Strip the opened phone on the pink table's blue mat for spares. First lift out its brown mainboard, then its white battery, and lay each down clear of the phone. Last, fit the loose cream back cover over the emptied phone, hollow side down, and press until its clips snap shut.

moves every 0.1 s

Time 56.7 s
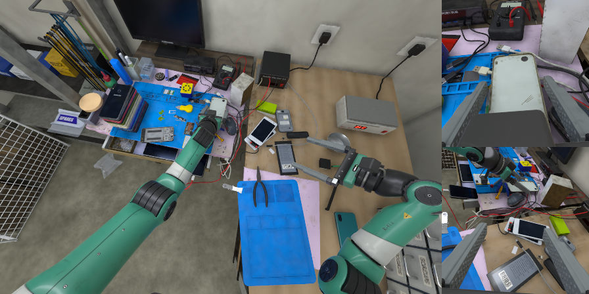C570 R560619291436552556557483580080e566607212 L497660356518555582598500479080e461607253

hold
L500500500500500500495
hold
L500500500500500500495
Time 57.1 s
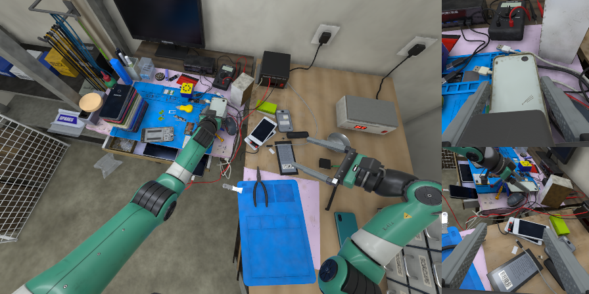C570 R560619291436552556557483580080e566607212 L497660356518555582598500479073e461607253

hold
L500500500500500500495
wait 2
L500494500
L500486499
L499473494
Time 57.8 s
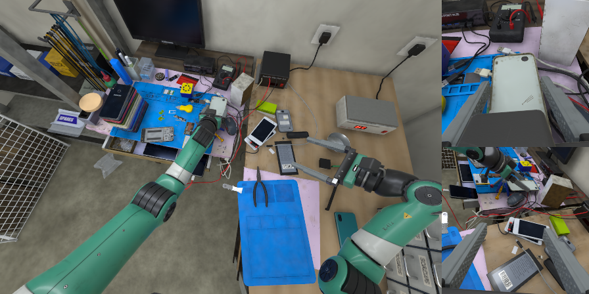C570 R560619291436552556557483580080e566607212 L497658356518555582598500479073e460607253

L498463488501500500500
L496462491506503503500
L495468498511505506500
L494472507516507510500
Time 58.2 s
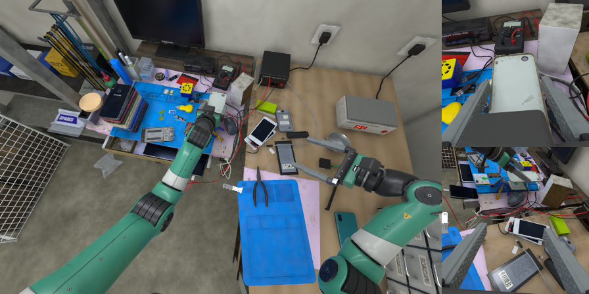C570 R560619291435552556557483580080e566607212 L495647354518550585597505476073e458613247

L494472511519508512500
L494470510521509514500
L494468509522509516500
L495465506524509518500
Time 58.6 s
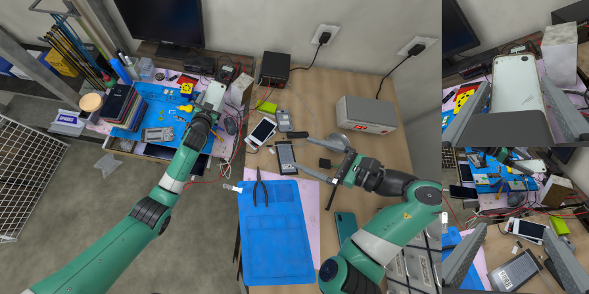C570 R560619291436552556557483580080e566607212 L493637357521533592592526470073e456615245

L496462504526510519500
L498460501527510521500
L499459499528510523500
L502458495530509525500
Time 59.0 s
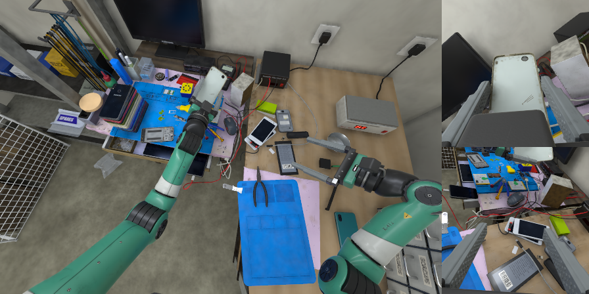C570 R560619291436552556557483580080e566607212 L493624357526510596578556473073e453618242

L504459492531509526500
L507459487532509527500
L509460483532509529500
L512463479533509530500
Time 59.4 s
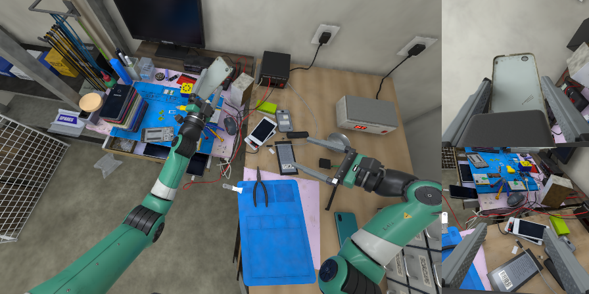C570 R560619291436552556557483580080e566607212 L495611353537486592554584491073e451620240

L515467476534509530500
L518471472534508530500
L520476470535508530500
L522481467535508530500
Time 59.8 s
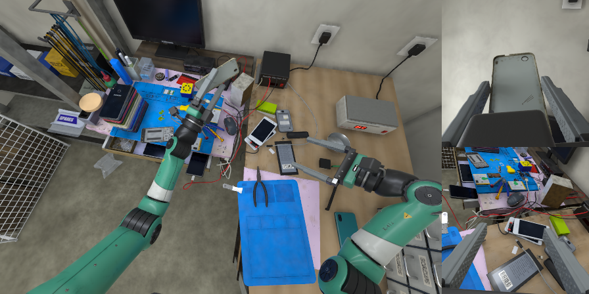C570 R560619291436552556557483580080e566607212 L501602344553468579524595523073e448621238

L524488465535509530500
L524494463535509530500
L525500462534509529500
L524506461534510527500
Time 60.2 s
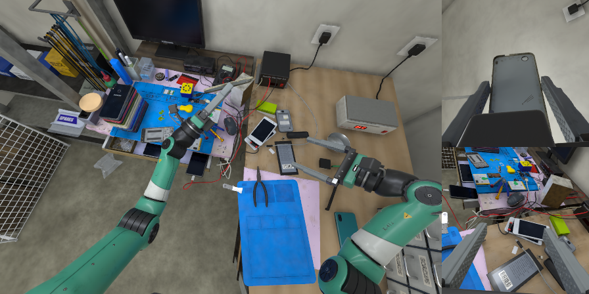C570 R560619291436552556557483580080e566607212 L509600332571462559497582557073e447621238

L523511461533511526500
L520516462532512524500
L518519462531512523500
L515522463530513521500
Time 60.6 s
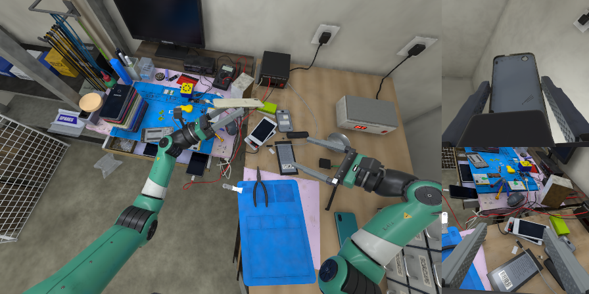C570 R560619291436552556557483580080e566607212 L515605320587466535487554583073e446621240

L512523463529514519500
L509525464527514517500
L505526466525515515500
L502525467523515514500
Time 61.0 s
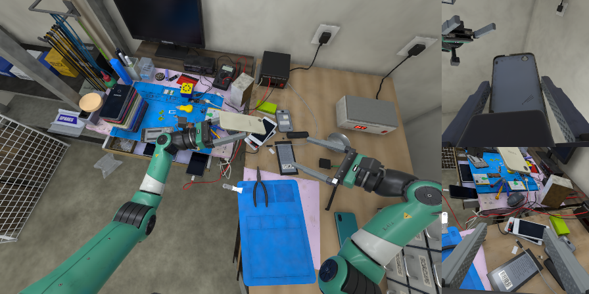C570 R560619291436552556557483580080e566607212 L518613308596476512494524597073e445619243

R497500500500499500500 L500524469521515512500
R483497499500496500500 L497523471519514510500
R466494498499492500500 L495522472517514508500
R453491497498489501500 L493520474515514507500
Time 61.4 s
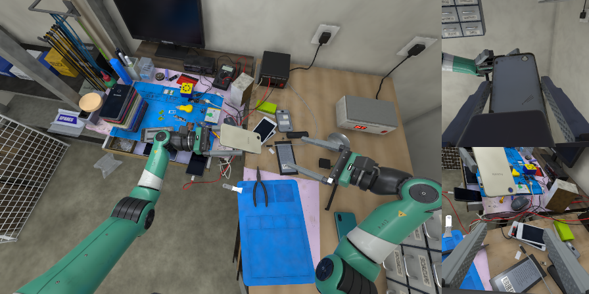C570 R554618290433552553553483583080e564607213 L517620298599486493508502600073e444617246

R447491496498487501500 L492517476514514506500
R447491496498487501500 L491515479512513505500
R447491496498487501500 L491513481510511504500
R447490496499487501500 L493509487507508503500
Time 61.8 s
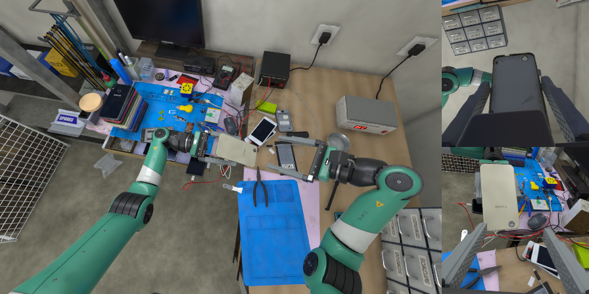C570 R537615289426552542541486590080e558608216 L514625291597494478522490597073e443615249

R446490496499486501500
R447490496499486501500
R450490496498487501500
R464493497
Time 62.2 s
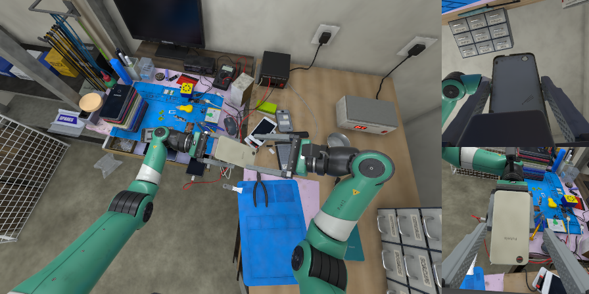C570 R520612288420552529527488595080e552607220 L514626290597495475524488596073e443615250

R480496498499495500500
hold
hold
R500500500
hold
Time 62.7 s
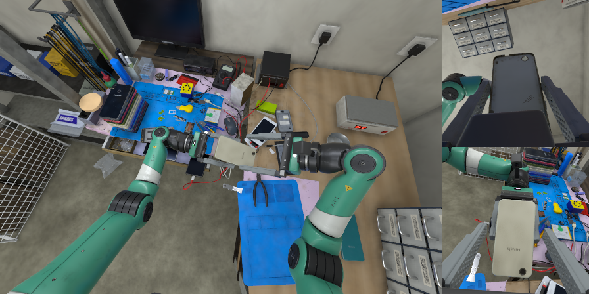C570 R517612288419553527524488596080e550606222 L514626290597495475524488596073e443615250

R490507503
R473518509
R465524512500500499500
R472520510
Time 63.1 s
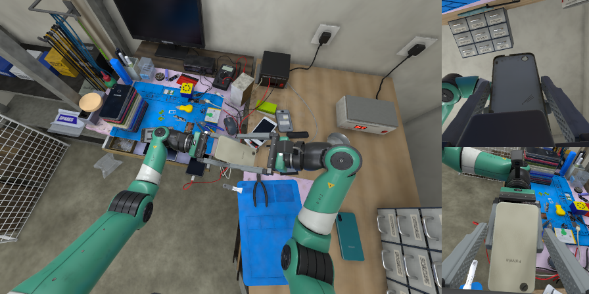C570 R509617290419553527524488596080e546608222 L514626290597495475524488596073e443615250

R486512505
R496506502
R498505501
R497505501
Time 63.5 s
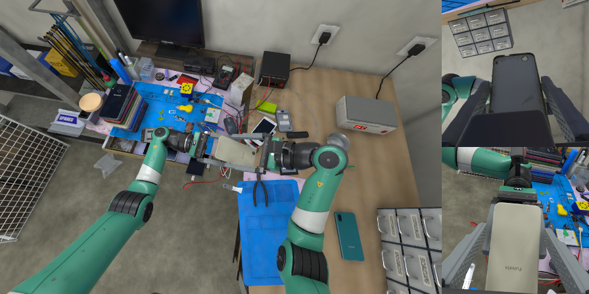C570 R507619291420553527524488596080e544608221 L514626290597495475524488596073e443615250

hold
R499502501
hold
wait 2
R500500500500500500494
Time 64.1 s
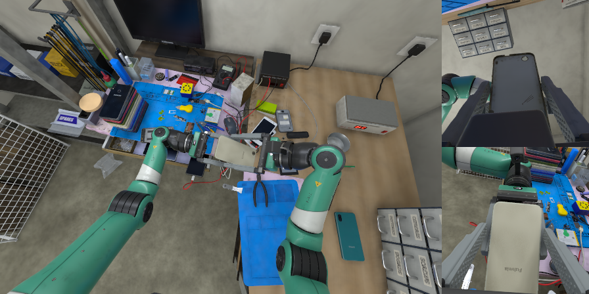C570 R507620292420553527524488596080e544609221 L514626290597495475524488596073e443615250

hold
hold
R500500499499500500494
hold
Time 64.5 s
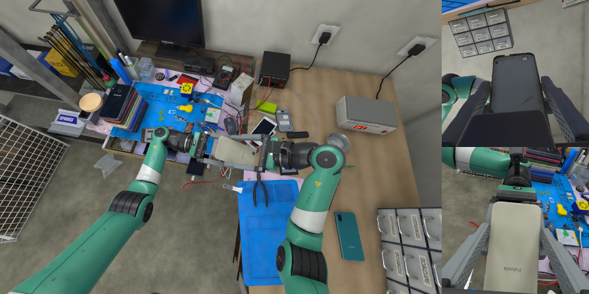C570 R507620292420553527524488596073e544609221 L514626290597495475524488596073e443615249

hold
hold
R500500500500500500494
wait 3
L500500500500500500510
hold
hold
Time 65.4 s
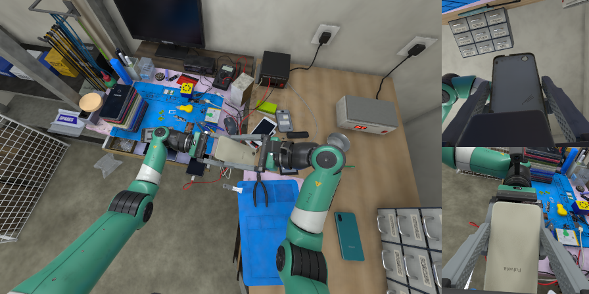C570 R507620292420553527525488596073e544609221 L514626290597495475525488596080e443615250

hold
hold
R500500500
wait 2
R506493497 L486509505
R515486494 L475517509
R530483491 L474516509
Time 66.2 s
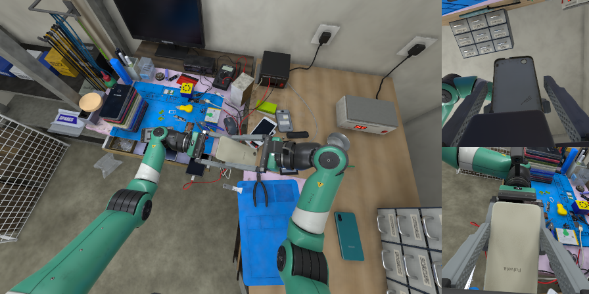C570 R508618291420553527525488596073e544608221 L511628291597495475524488596080e442613252

R542486490499501500500 L484511505500499500500
R549493498498505497500 L495511497502496501500
R552501508495512494500 L499516491504492501500
R557506519493519490500 L498519484506488501500
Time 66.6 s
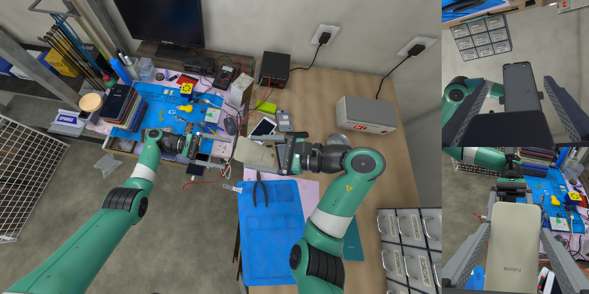C570 R522615290422556530529489595073e551606221 L507632292598496478521486597080e440614250

R566508524491525487500 L496518478507484500500
R579507525490530484500 L494512471508483500500
R588506522489533483500 L493504467508482499500
R592503516490534484500 L492495467508484498500
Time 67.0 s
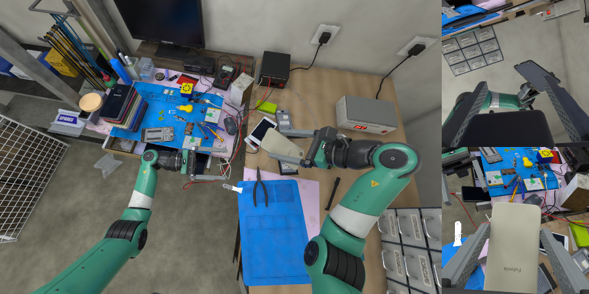C570 R546617297443570543554493584073e558601223 L505637284600498496504478598080e438626229

R590500511491532485500 L493490470507486497500
R582498505492529487500 L495490479
R569496501494525489500
R546497499496517492500 L499497497501499499500
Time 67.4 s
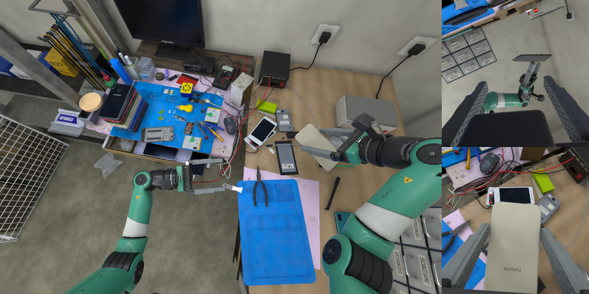C570 R573617299469581550577491563073e564595224 L503635276600496508491473596080e437630212

hold
hold
hold
hold
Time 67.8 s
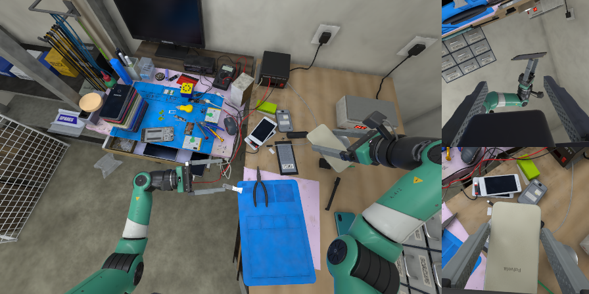C570 R579617299477583551582488556073e566594224 L503634276600495508491472596080e437630212

hold
hold
B500500504
B500502514
B500503530
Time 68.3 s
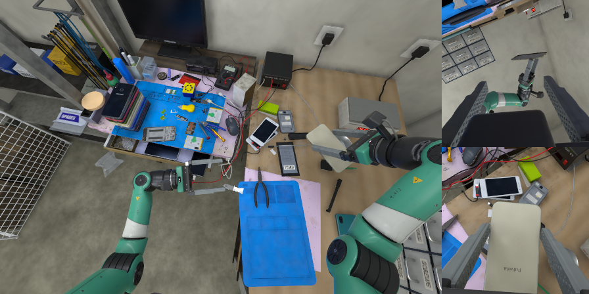C570 R579617299477583551582488556073e566594223 L503634276600495508491472596080e437630212

R499500501 B500505546
B500505559
B500507569
B500507575
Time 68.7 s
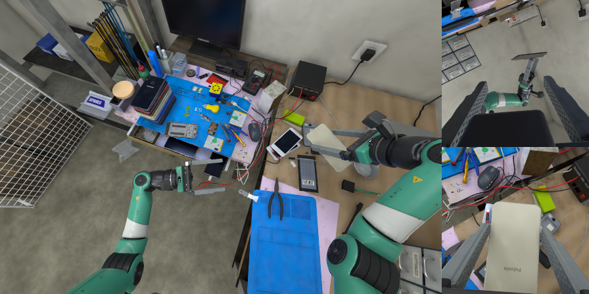C570 R579617299477583551582488556073e567594222 L503634276600495508491472596080e438630213

B500508578
B500507576
B500507570
B501506561
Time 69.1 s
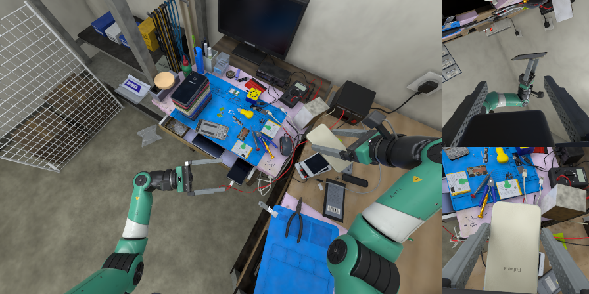C570 R579617299477583551582488556073e567594222 L503634276600495508491472596080e438630213

B501505549
B500503535
B500501518
B500501510
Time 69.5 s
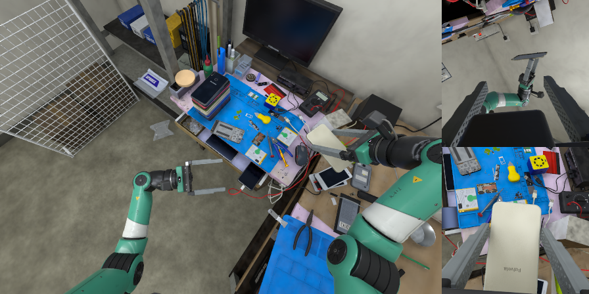C570 R579617299477583551582488556073e566594224 L503634276600495508491472596080e437630212

B501501516
B502503532
B503504549
B503505563
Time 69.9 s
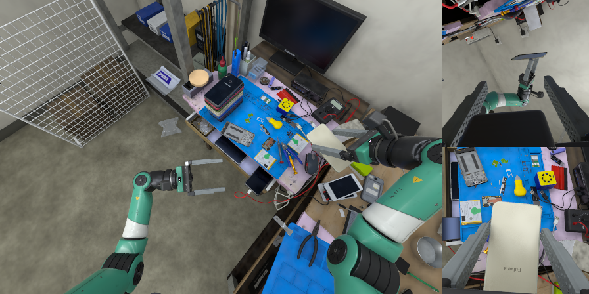C570 R579617299476583551582488556073e566594222 L503634276600495508491472596080e437630213

B503506572
B503507577
B503507578
B503506576
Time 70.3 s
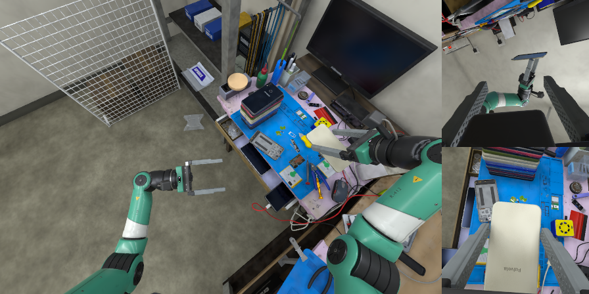C570 R579617299477583551582489556073e567594221 L503634276600495508491472596080e438630213

B503506569
B503505559
B503504545
B502502530
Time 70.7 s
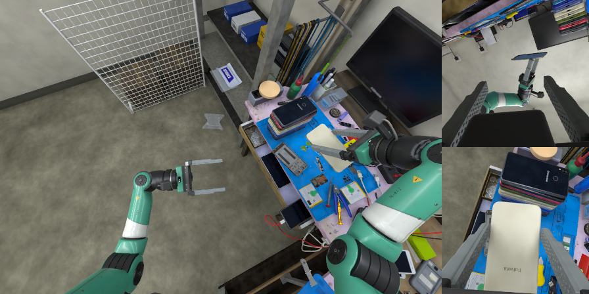C570 R579617299477583551582488556073e566594223 L503634276600495508491472596080e437630212

hold
hold
hold
hold
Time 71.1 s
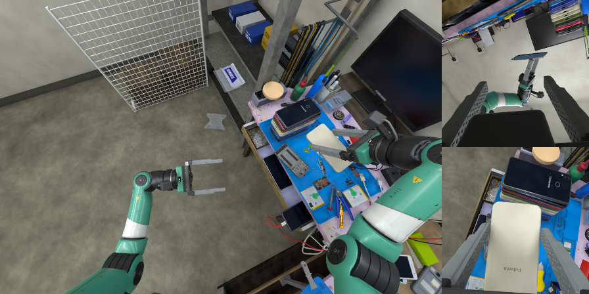C570 R579617299477583551582488556073e565594224 L503634276600495508491472596080e437630212

hold
R488516493498499501500
R477531485496498501500
R466545478494497501500
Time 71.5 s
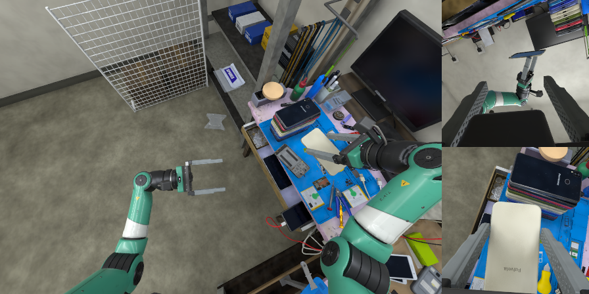C570 R575622297476584549581490558073e564597223 L503634276600495508491472596080e437630212

R462549476493497502500
R462550475493497502500
R463550476493497502500
R463550475493497502500
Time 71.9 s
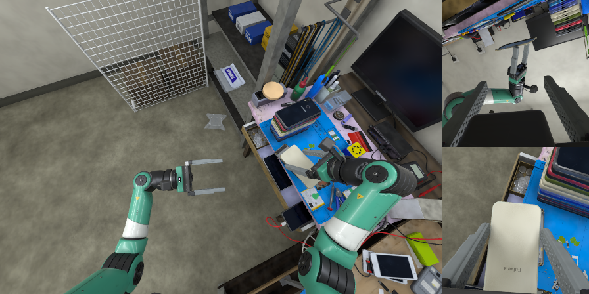C570 R563639289473587542579496561073e556609216 L503634276600495508491472596080e437630212

R465547477494497502500
R475533483496498501500
R486518491
hold
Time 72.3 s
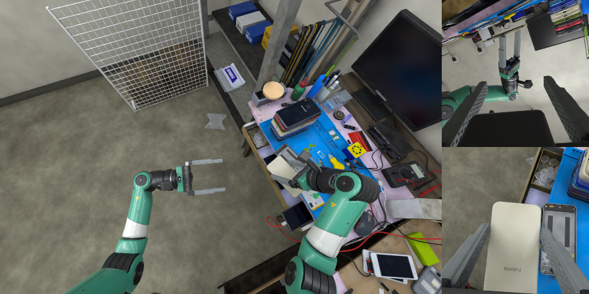C570 R555649284471588537578500562073e550615211 L503634276600495508491472596080e437630212

hold
hold
hold
R511506516
R522512531
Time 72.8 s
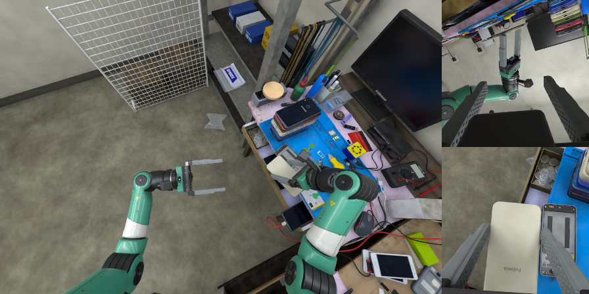C570 R556650286470588537578500563073e550615211 L503634276600495508491472596080e437630212

R531517544
R533518547
R529521539
R523524529
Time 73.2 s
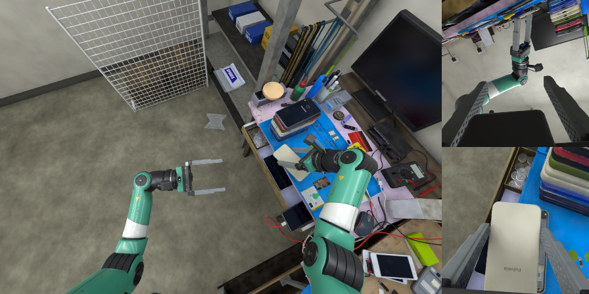C570 R565656300470588536578501563073e557602222 L503634276600495508491472596080e437630212

R515519516
R508512508
hold
hold
